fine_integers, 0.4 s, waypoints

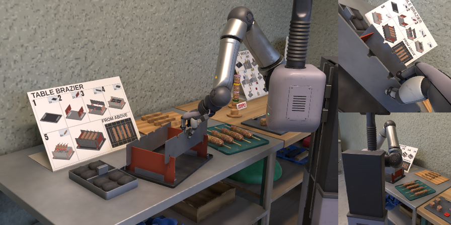R 402 20 135, 8 -10 -99, 85 -51 12, 0, tips 13 34 104, 21 42 106, 6 44 105, -8 36 47. Base. Camera 375 1358 641, 7 -95 -30, -100 -8 2
40230,1997,13452,26294,14774,376,0,1334,3382,10392,2069,4247,10553,564,4379,10500,-847,3625,4681,0,0,0

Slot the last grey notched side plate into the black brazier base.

40030,1981,12452,26169,14922,382,0,1994,6497,8582,1489,2446,9671,330,2703,9409,-843,3534,4756,10,-13,4
